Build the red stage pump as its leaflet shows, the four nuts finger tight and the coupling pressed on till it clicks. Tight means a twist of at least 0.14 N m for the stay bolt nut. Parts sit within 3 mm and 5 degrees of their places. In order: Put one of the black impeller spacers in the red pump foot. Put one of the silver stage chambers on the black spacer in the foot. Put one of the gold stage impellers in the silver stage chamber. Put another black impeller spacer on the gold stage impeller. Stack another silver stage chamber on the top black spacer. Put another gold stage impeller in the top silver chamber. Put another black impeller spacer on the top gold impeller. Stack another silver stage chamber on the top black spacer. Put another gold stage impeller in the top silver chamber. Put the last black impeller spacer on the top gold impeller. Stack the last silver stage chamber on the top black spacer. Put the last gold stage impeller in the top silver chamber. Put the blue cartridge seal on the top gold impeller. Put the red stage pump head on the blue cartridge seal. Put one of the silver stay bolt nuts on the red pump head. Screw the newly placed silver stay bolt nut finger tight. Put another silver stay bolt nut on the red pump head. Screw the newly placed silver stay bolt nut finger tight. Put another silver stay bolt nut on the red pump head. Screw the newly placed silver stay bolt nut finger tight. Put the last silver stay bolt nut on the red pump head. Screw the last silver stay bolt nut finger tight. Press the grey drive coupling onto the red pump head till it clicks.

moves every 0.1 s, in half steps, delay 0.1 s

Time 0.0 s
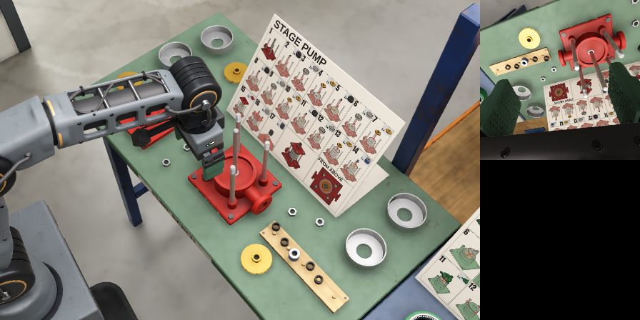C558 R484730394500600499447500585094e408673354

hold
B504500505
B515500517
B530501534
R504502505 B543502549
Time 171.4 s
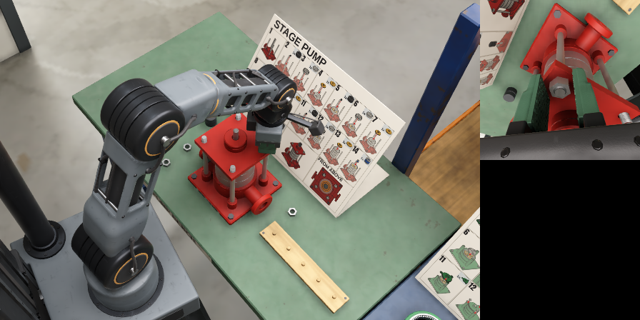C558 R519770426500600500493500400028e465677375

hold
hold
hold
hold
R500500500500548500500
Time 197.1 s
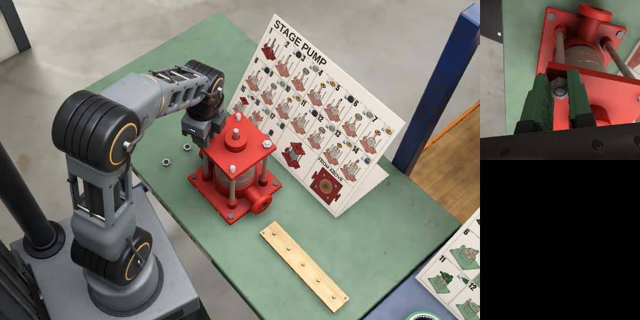C558 R483770429499600500552500585018e450673367

R503500500501616502500
R503500500500614500500
R503500500500616500500
R503500500500606500510
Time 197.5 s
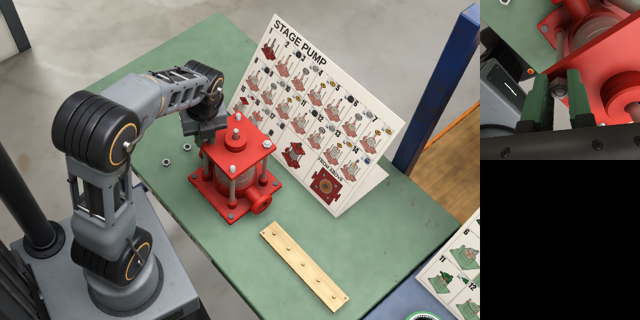C558 R483770430500600500599500515018e450672367

R503500500500566500500
R503500500500524500500
hold
R500500500
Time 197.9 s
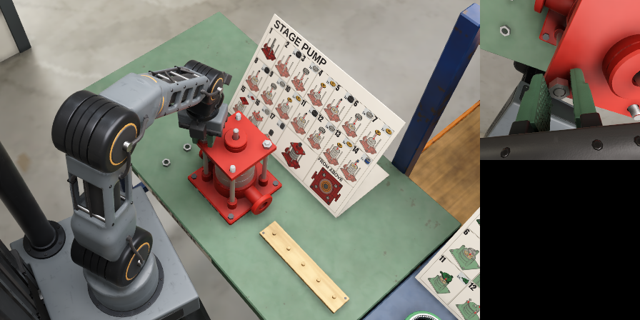C558 R484770430500600500596500473028e450672367

hold
R499500498500492500500
R500500500500452500500
R500500500502408499500
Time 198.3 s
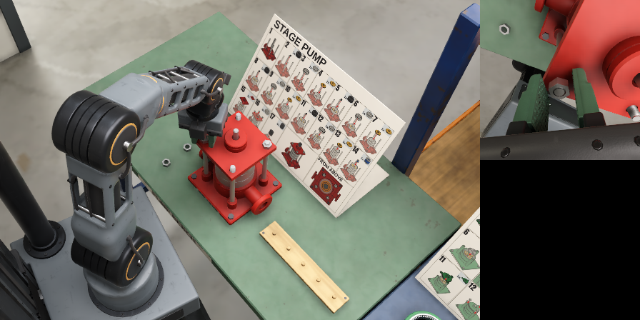C558 R483770429500600500598500480028e450672367

R500500500500388500500
R500500500500384500500
R500500500500384500500
R500500500500386500500
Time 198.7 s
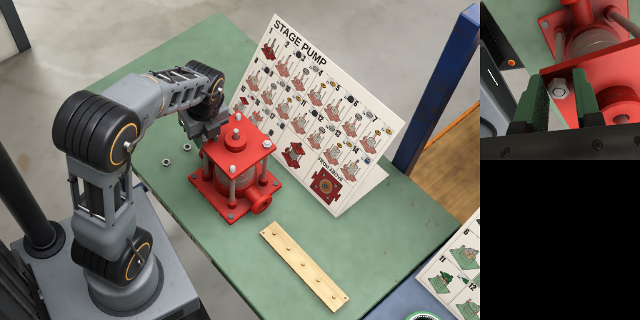C558 R483770430499600501580500560028e450673367

R500500500502386499500
R502500499500386497500
R500500497499384498500
R500500500500384500500
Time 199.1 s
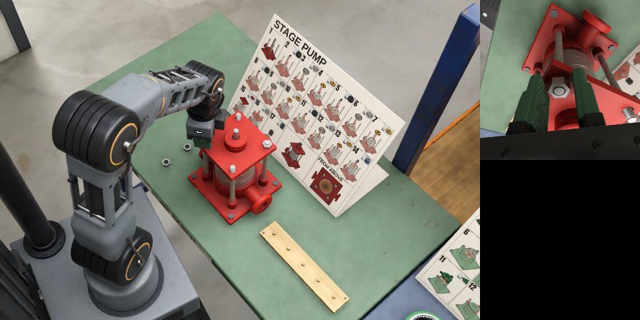C558 R483770429500600500506500600028e450673367

R500500500500384500500
R500498500499386498500
R500500500499386498500
R500500500500386500500
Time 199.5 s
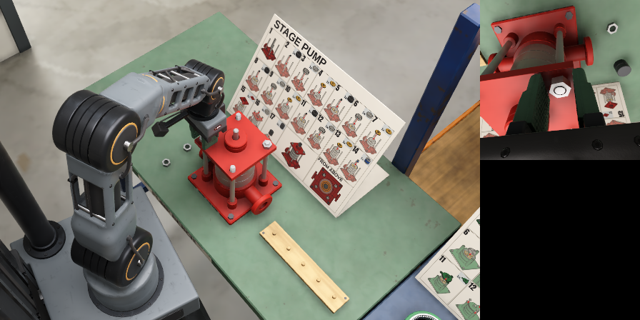C558 R483770429500600499427500569028e450673367

R500500500500384500500
R500500500500384500500
R500500500500386500500
R500500500502386499500
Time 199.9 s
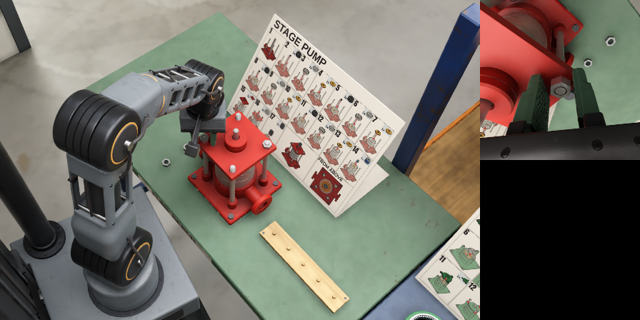C558 R483770430500600499401500488028e450673367

R500500500502384499500
R500500500499384498500
R500500500499386498500
R500500500500386500500
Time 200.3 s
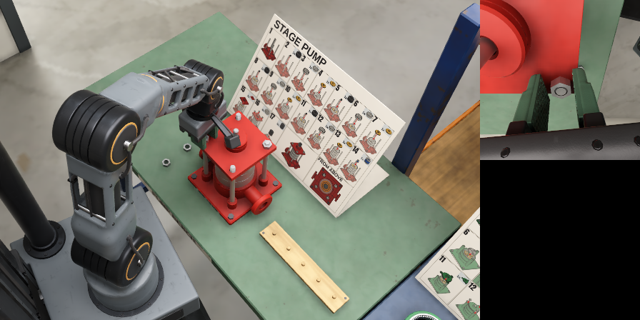C558 R483770430501600499445500416028e450673367

R502500499500386500500
R502500499502392499472
R500500500502432499500
hold
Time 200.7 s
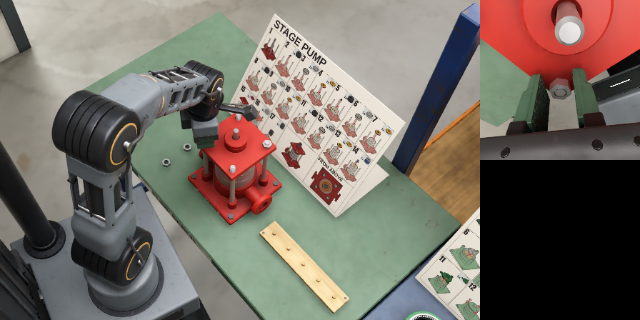C558 R484770429501600500522500402028e450672367

hold
R500500500500500500500
hold
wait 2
R500500500500548500500
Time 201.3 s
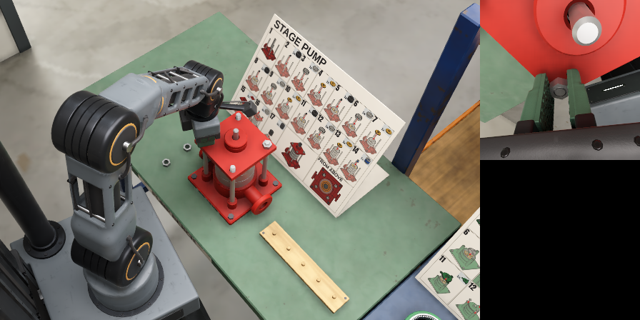C558 R483770429501600500526500403018e450672366

R500500500500598500500
R500500500498614501500
R501500502500614503500
R501500502501614502500
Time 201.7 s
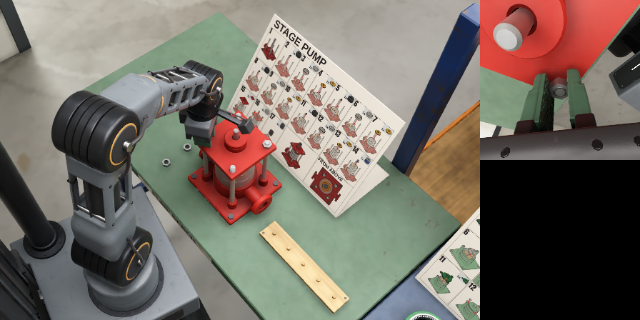C558 R483770429501600499469500405018e450673367

R501500502500616500500
R501500502500616500500
R501500502501616502500
R501500502501614502500
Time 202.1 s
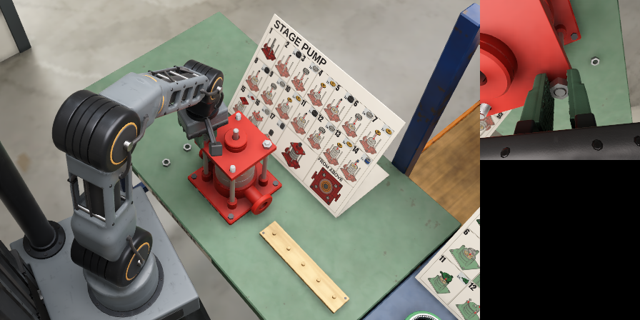C558 R483770429500600499407500463018e450673367

R501500502501614502500
R501500502501616502500
R503500503501616502500
R503500503501614502500
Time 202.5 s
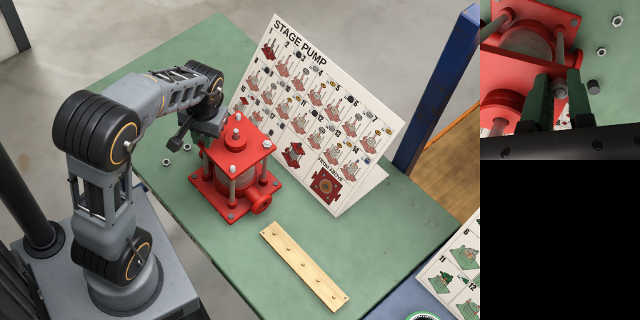C558 R483770429500600499412500547018e450673367

R503500503501614502500
R503500503501616502500
R503500503501616502500
R504500502500616500500
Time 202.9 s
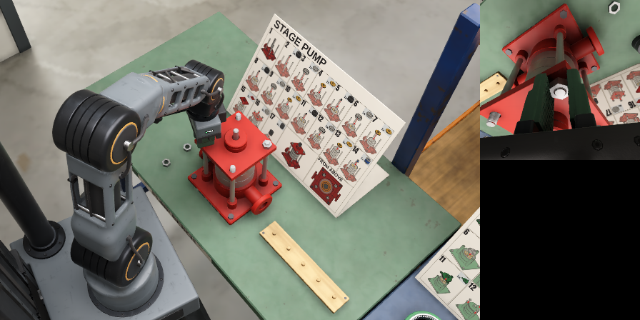C558 R483770429499600499479500598018e450673367

R504500502500614500500
R503500500502614499500
R503500500502616499500
R503500500500616500500
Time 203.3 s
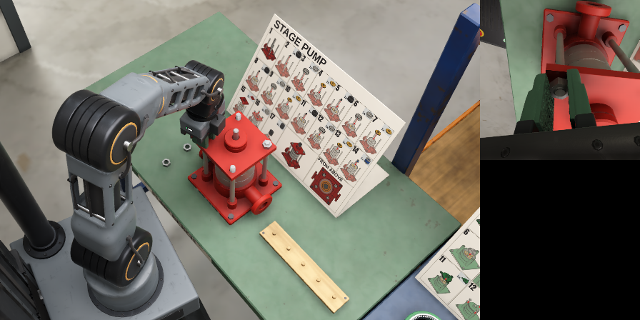C558 R483770429499600500561500579018e450673367

R503500500500614500500
R503500500500616500500
R503500500501608502510
R503500500501566502500
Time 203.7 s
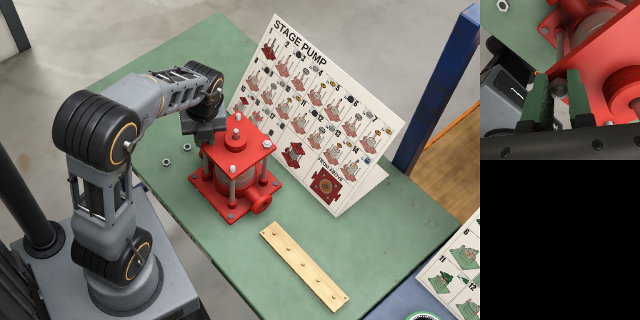C558 R483770430500600500600500503018e450673367

R502500499500524500500
hold
hold
hold
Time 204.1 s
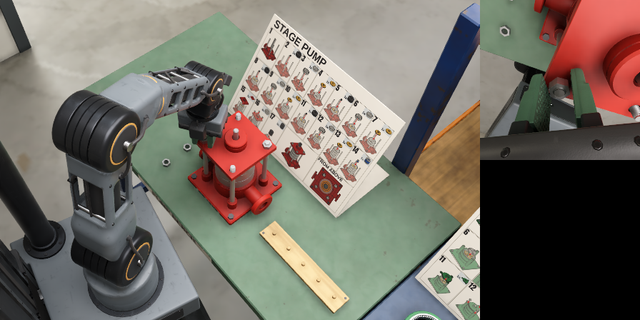C558 R483771429500600500596500473028e450673367

R500500500500490500500
R500500500500450500500
R500500500500408500500
R500500500502390499500
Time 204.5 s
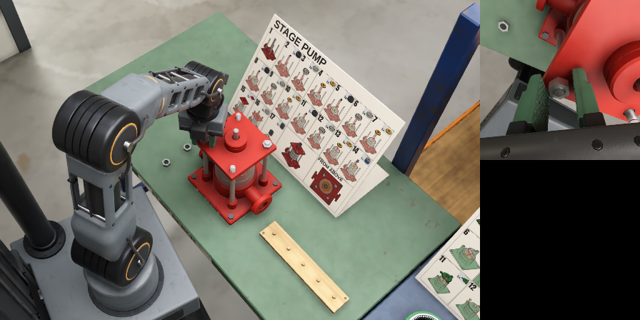C558 R483771429500600500599500489028e450673367

R500500500502386499500
R500498500499384498500
R501498502499384498500
R500500500500386500500
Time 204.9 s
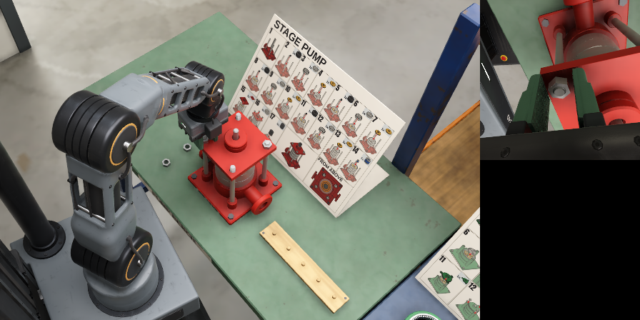C558 R483770429500600501573500568028e450673367

R499500498500386500500
R500500500500384500500
R500500500500384500500
R502500499499384498500
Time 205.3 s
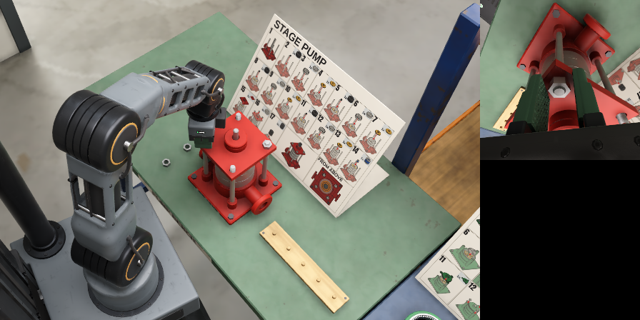C558 R483770430499600500495500600028e450673367

R502500499500386497500
R500500500500386500500
R500500500500386500500
R500500500500384500500
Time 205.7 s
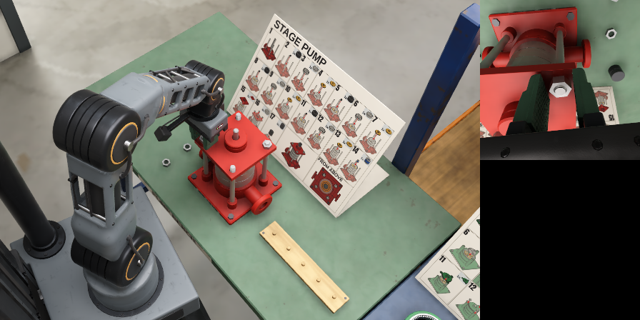C558 R483770429500600499420500561028e450673367

R500500500499384498500
R500500500499386498500
R500500500500384500500
R500500500500384500500
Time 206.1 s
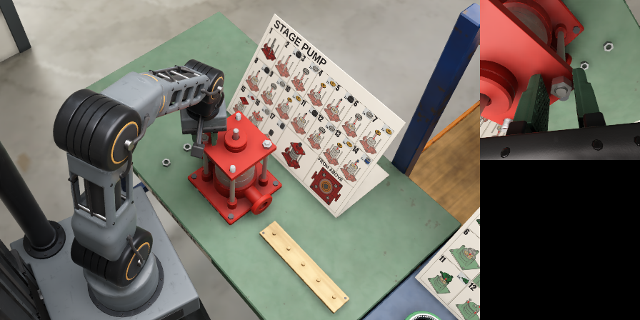C558 R484770430500600499402500478028e450673367

R500500500502386499500
R500500500502386499500
R500500500500386500500
R500500500499384498500
